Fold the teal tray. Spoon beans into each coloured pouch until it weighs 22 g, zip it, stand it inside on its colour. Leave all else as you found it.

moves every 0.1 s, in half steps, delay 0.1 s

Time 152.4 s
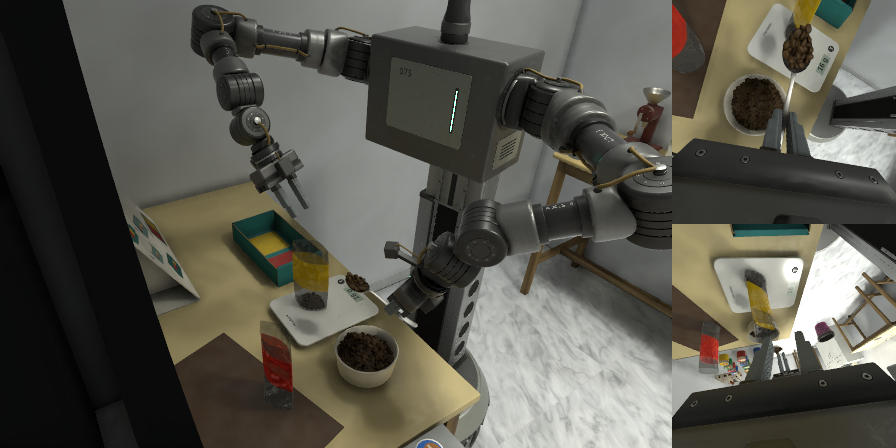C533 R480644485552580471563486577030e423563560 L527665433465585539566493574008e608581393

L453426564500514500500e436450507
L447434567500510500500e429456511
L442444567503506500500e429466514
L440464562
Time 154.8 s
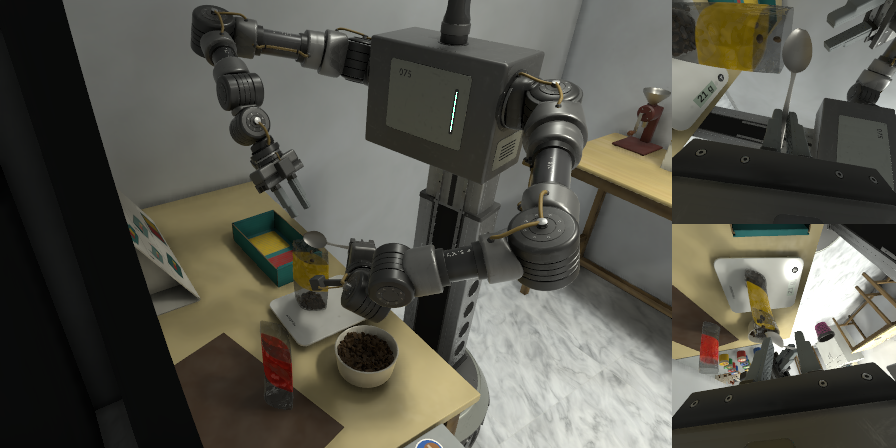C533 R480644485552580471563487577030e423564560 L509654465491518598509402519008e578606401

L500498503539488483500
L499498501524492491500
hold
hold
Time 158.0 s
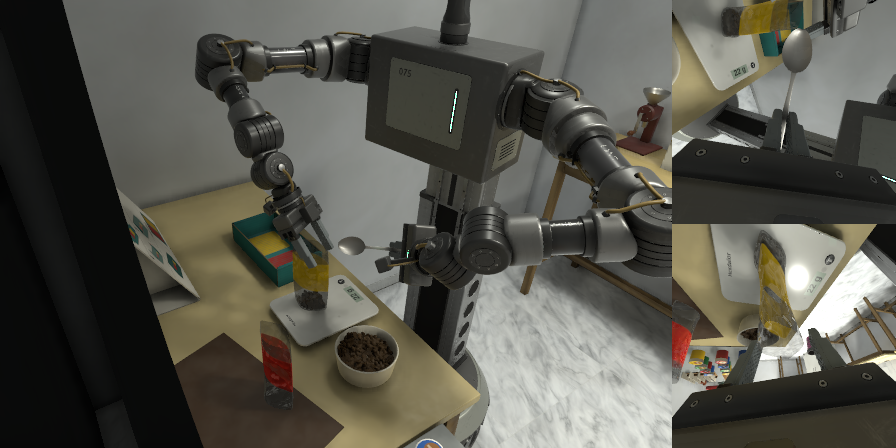C533 R492664467550583474547500588066e431575534 L529647455471549582506415552008e613593394

Re500502497
hold
hold
R500500500
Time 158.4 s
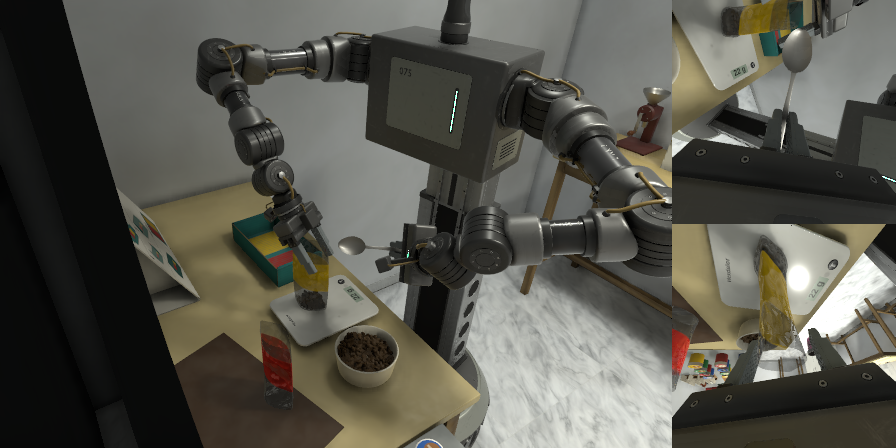C533 R492667467549583474547500588066e431577533 L530647455471549582506415552008e613593394

hold
hold
hold
R500500500500500500460
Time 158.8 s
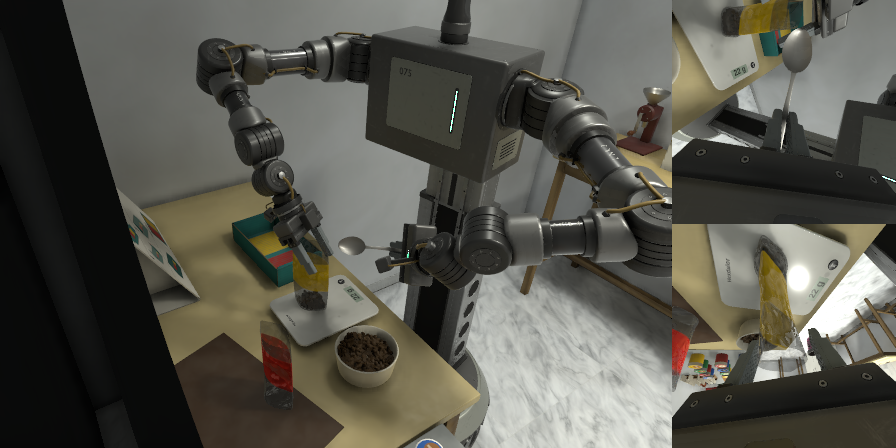C533 R492667467549583474547500588066e431577533 L530647455471549582506415552008e613593394

R500500500500500500460
R501500501500500500460
R501500501500500500460
R500500500500500500490
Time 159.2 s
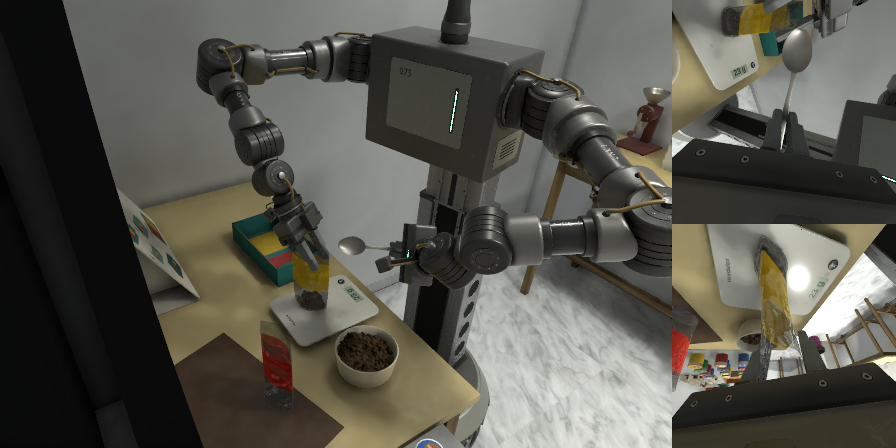C533 R493667467549583474547500588031e431577533 L530647455471549582506415552008e613593394

R500498500500500500490
R500498500500500500494
R500500500500500500493
hold
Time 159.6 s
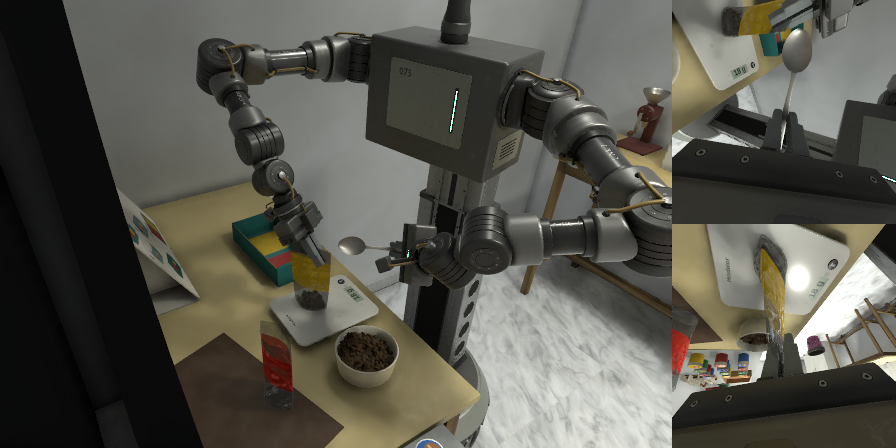C533 R492667467549583474547500588002e431577533 L530647455471549582506415552008e613593394

R501500501500500500495
hold
hold
hold
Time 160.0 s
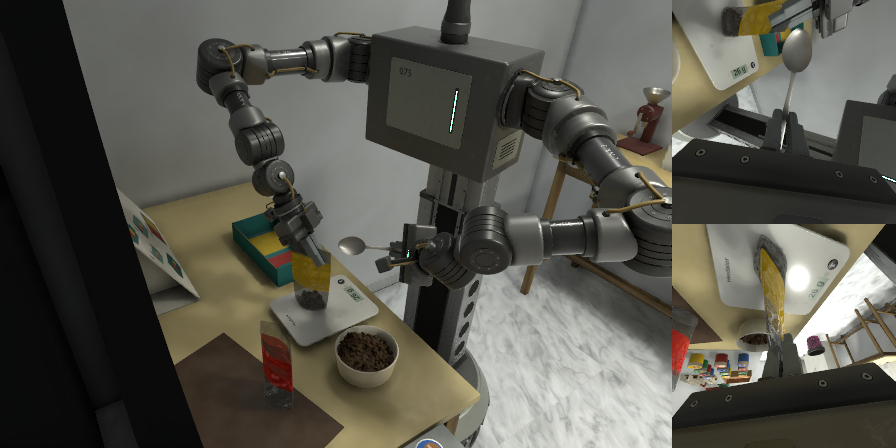C533 R493667467549583474547500588002e431577533 L530647455471549582506415552008e613593394

hold
hold
hold
hold
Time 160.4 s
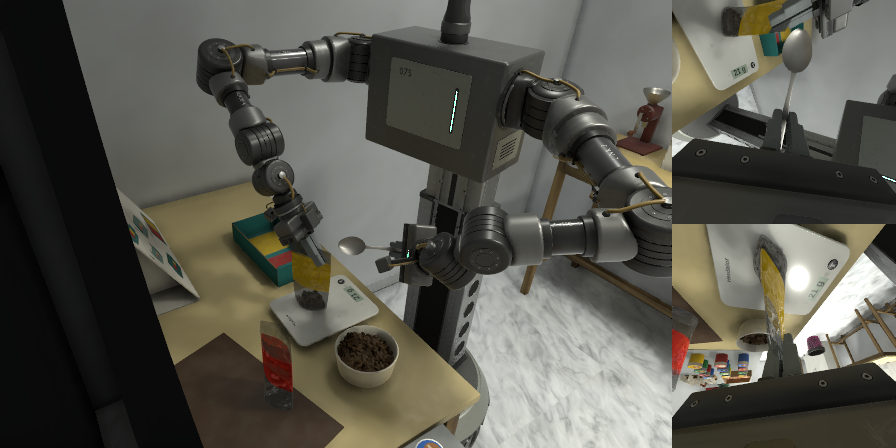C533 R493667467549583474547500588002e431577533 L530647455471549582506415552008e613593394

R499500499
hold
hold
hold
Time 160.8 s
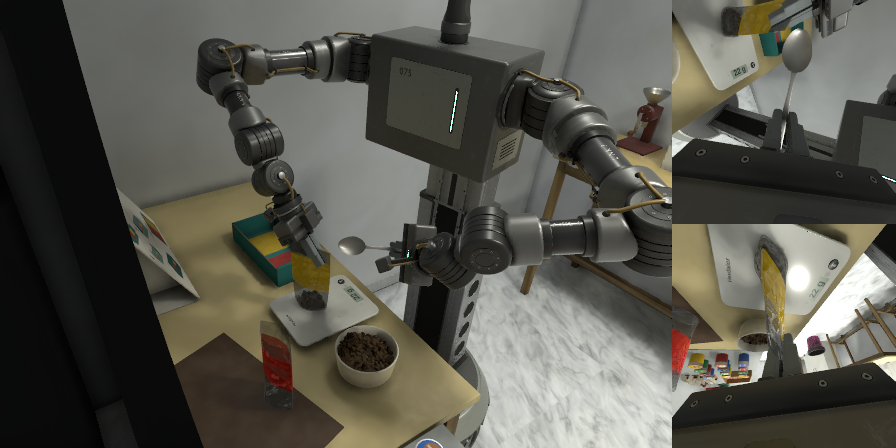C533 R492667467549583474547500588002e431577533 L530647455471549582506415552008e613593394

hold
hold
hold
hold
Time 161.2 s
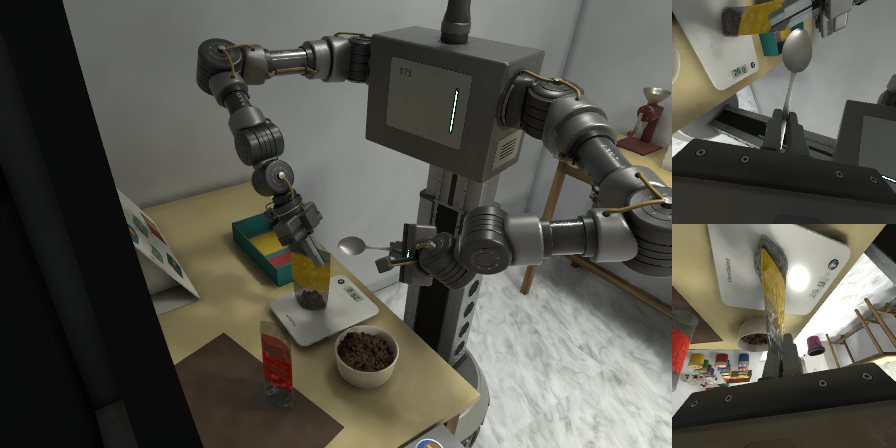C533 R492667467549583474547500588002e431577533 L530647455471549582506415552008e613593394

hold
hold
hold
hold
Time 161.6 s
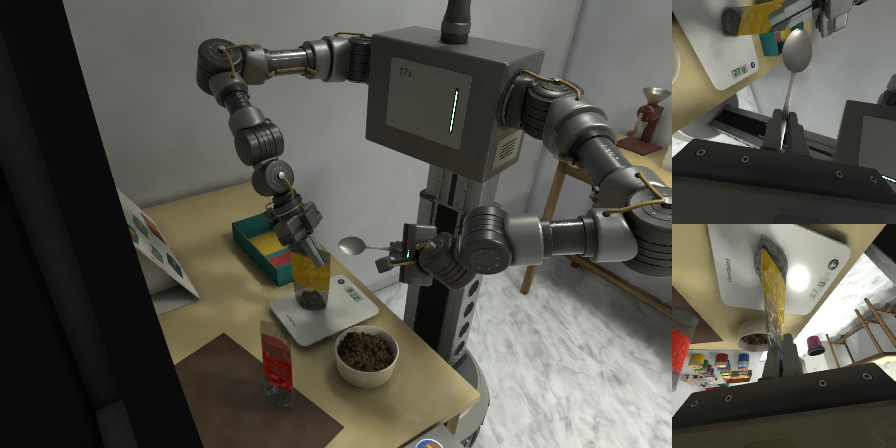C533 R492667467549583474547500588002e431577533 L530647455471549582506415552008e613593394

hold
hold
hold
R501500501500500500534
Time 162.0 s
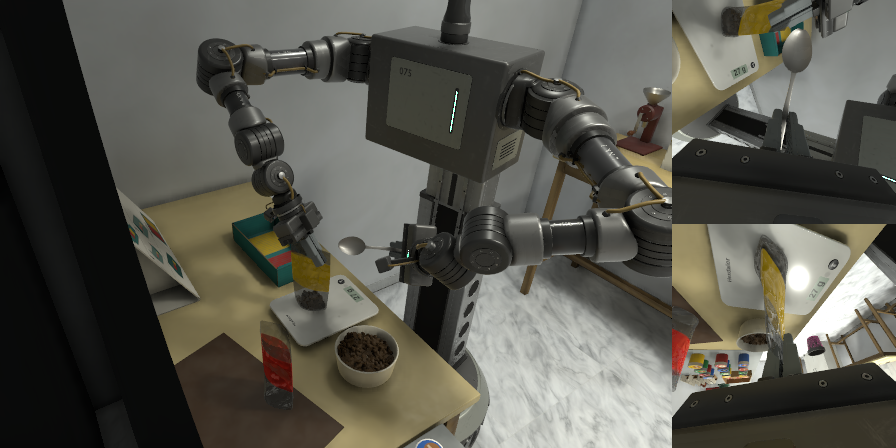C533 R492667467549583474547500588002e431577533 L530647455471549582506415552008e613593394

hold
hold
hold
hold
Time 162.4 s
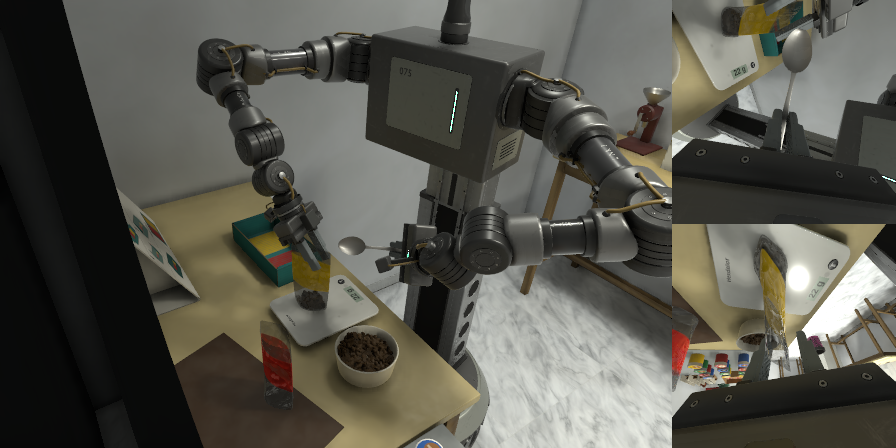C533 R493667467549583474547500588036e431577533 L530647455471549582506415552008e613593394

hold
R506498497
R515498492
R523500487
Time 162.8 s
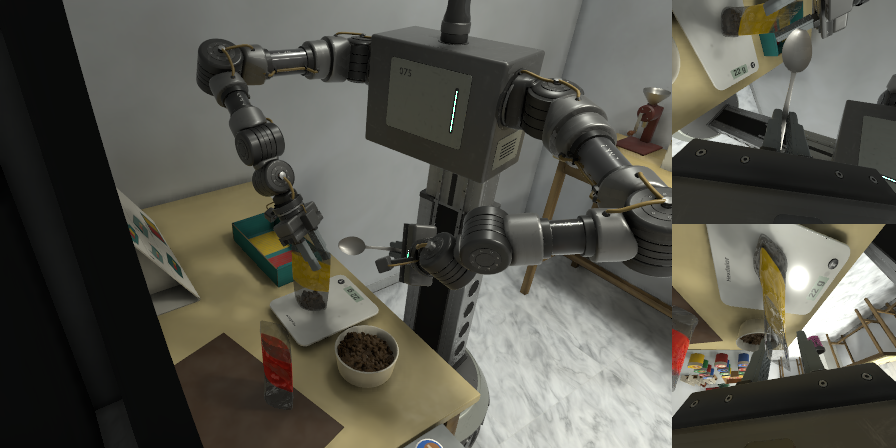C533 R493667467549583474547500588036e431577533 L530647455471549582506415552008e613593394

R526500484
R522500488
hold
R503500500
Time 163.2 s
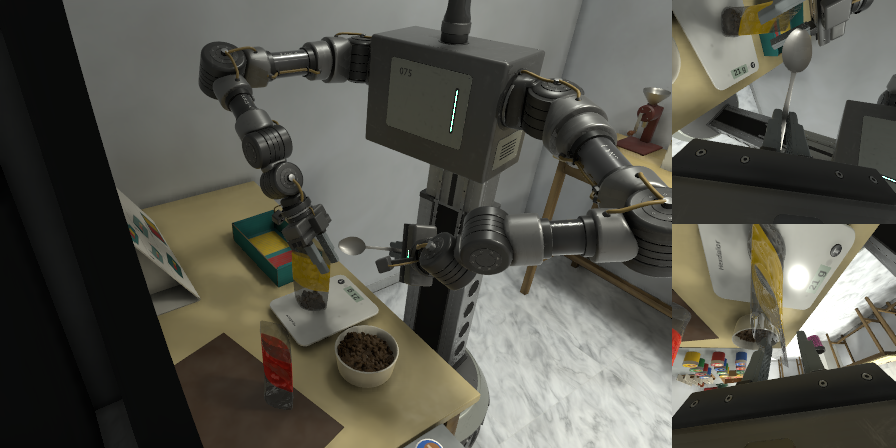C533 R498667464549583474547500588036e433578529 L530647455471549582506415552008e613593394

hold
hold
hold
hold
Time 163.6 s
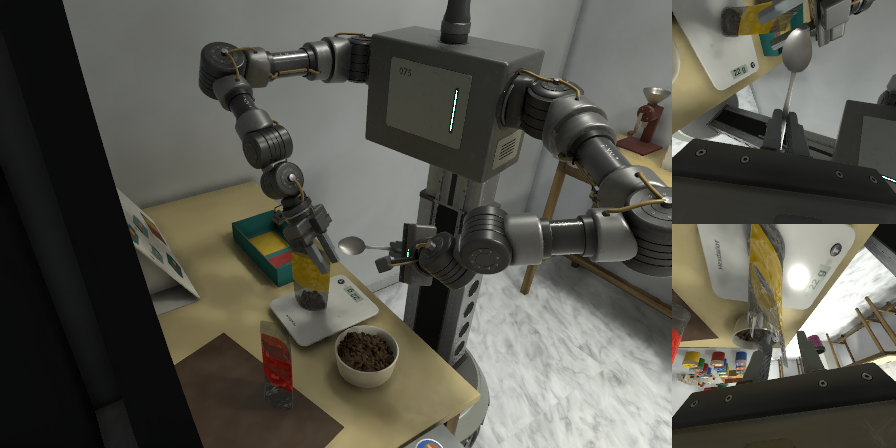C533 R498667464549583474547500588036e433578529 L530647455471549582506415552008e613593394

R500500500500500500464
hold
hold
hold
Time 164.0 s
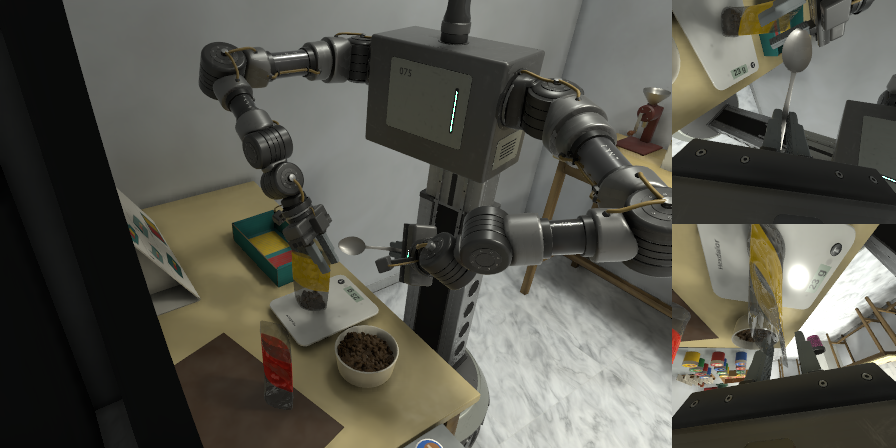C533 R498667464549583474547500588024e433578529 L530647455471549582506415552008e613593394

hold
hold
hold
hold
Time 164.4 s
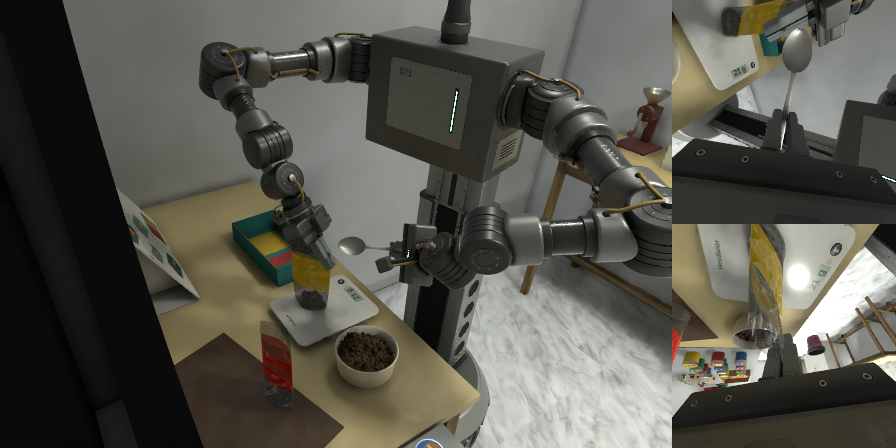C533 R498667464549583474547500588001e433578529 L530647455471549582506415552008e613593394

hold
hold
hold
hold
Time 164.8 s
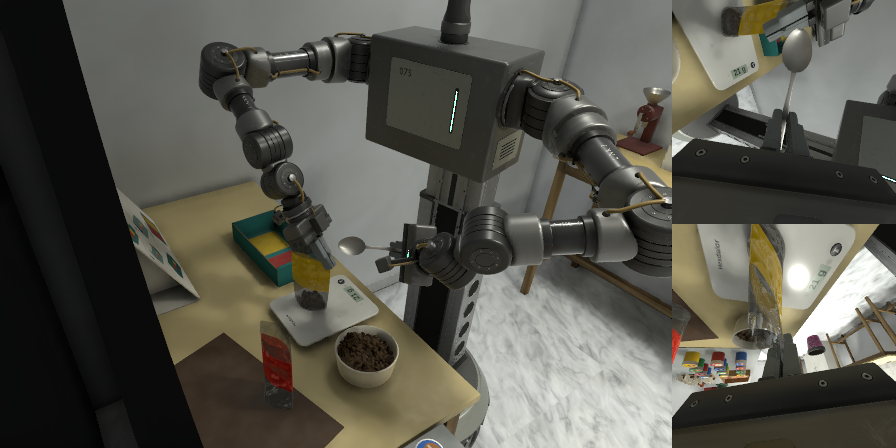C533 R498667464549583474547500588001e433578529 L530647455471549582506415552008e613593394

hold
hold
hold
hold
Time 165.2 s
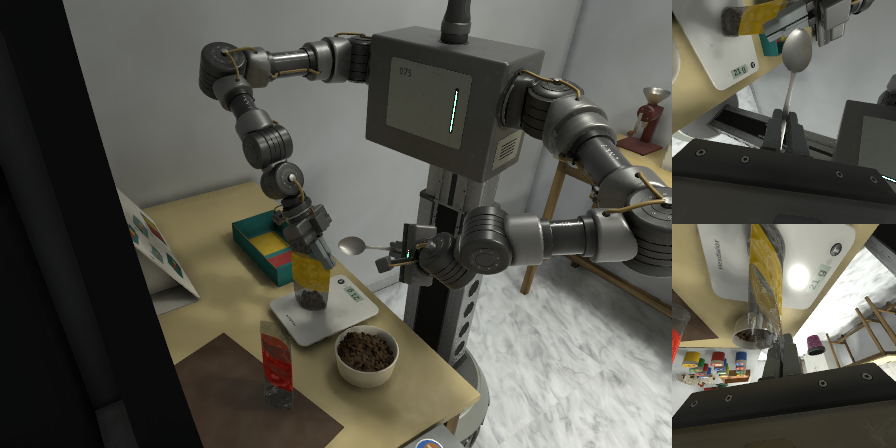C533 R498667464549583474547500588001e433578529 L530647455471549582506415552008e613593394

hold
hold
hold
hold
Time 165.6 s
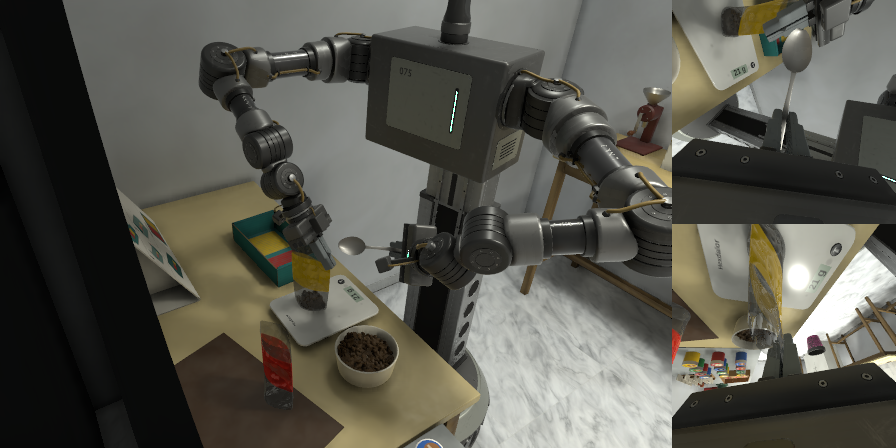C533 R498667464549583474547500588001e433578529 L530647455471549582506415552008e613593394

hold
hold
hold
hold
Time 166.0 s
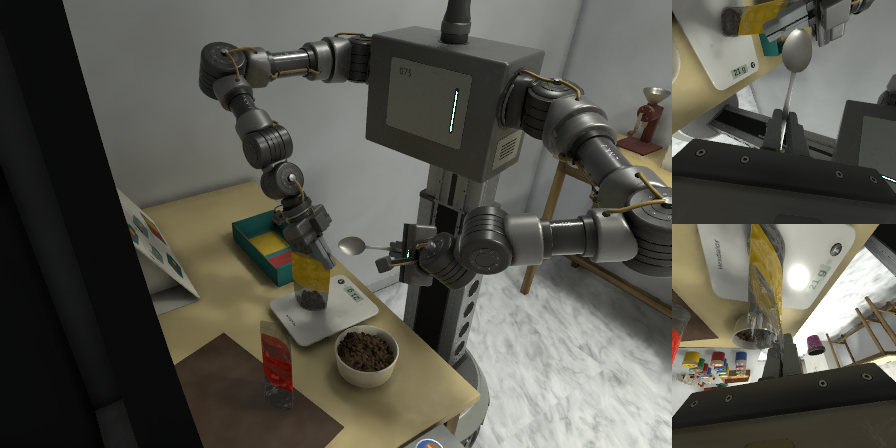C533 R498667464549583474547500588001e433578529 L530647455471549582506415552008e613593394

hold
hold
hold
hold
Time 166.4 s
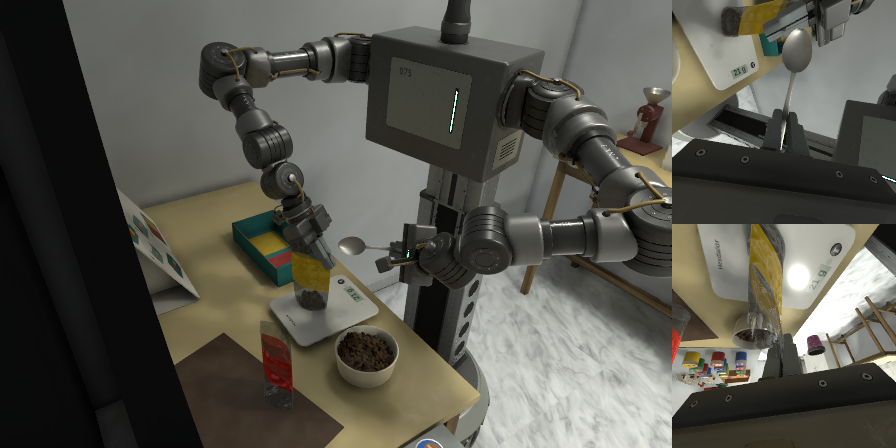C533 R498667464549583474547500588001e433578529 L530647455471549582506415552008e613593394

hold
hold
hold
hold
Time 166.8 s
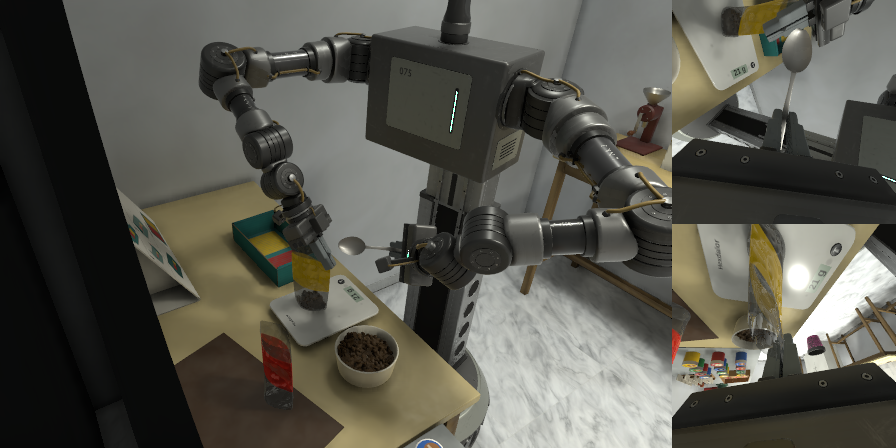C533 R498667464549583474547500588001e433578529 L530647455471549582506415552008e613593394

hold
hold
hold
hold
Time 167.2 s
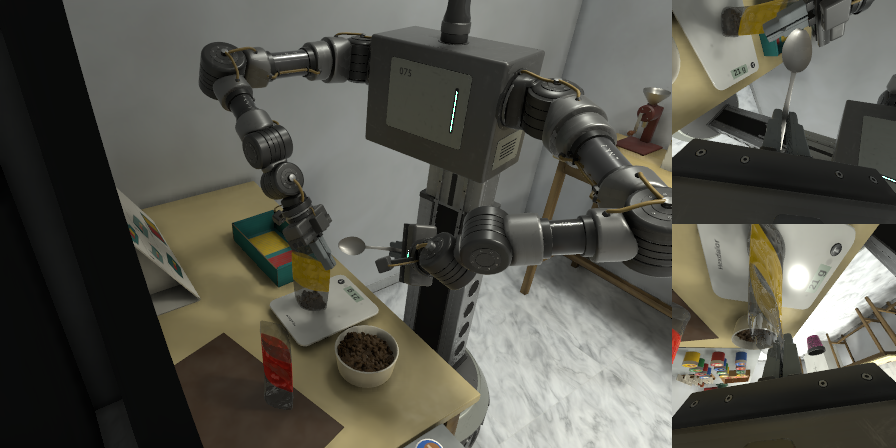C533 R498667464549583474547500588001e433578529 L530647455471549582506415552008e613593394

hold
hold
hold
hold
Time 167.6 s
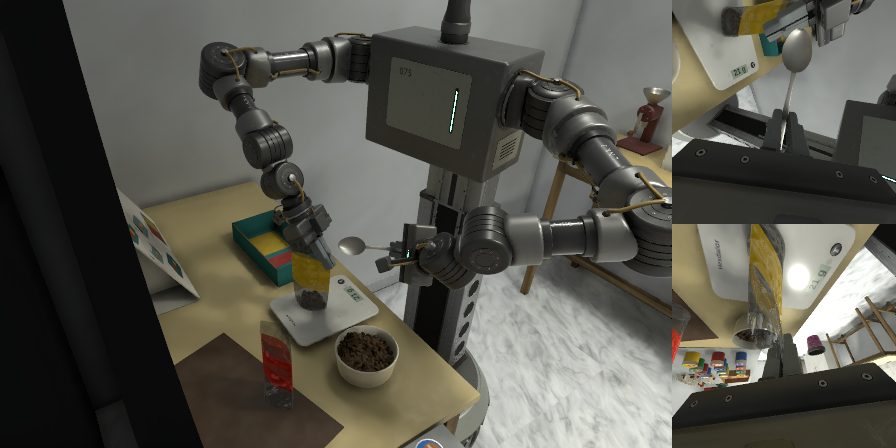C533 R498667464549583474547500588001e433578529 L530647455471549582506415552008e613593394

hold
hold
hold
hold
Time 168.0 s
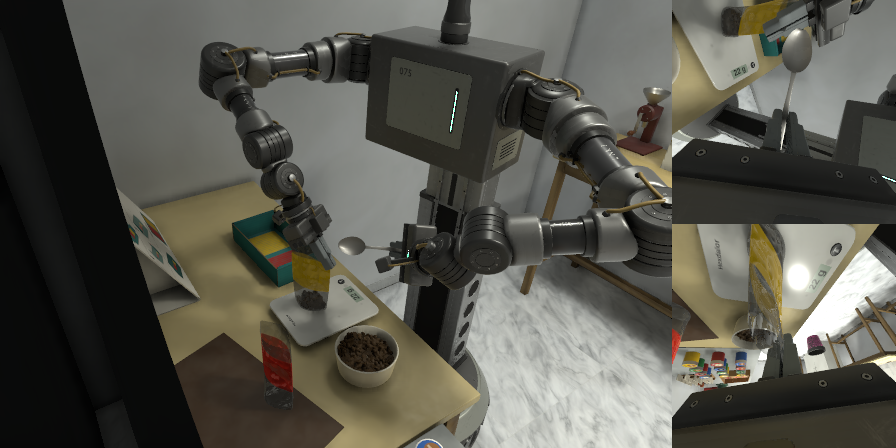C533 R498667464549583474547500588001e433578529 L530647455471549582506415552008e613593394

hold
hold
hold
hold
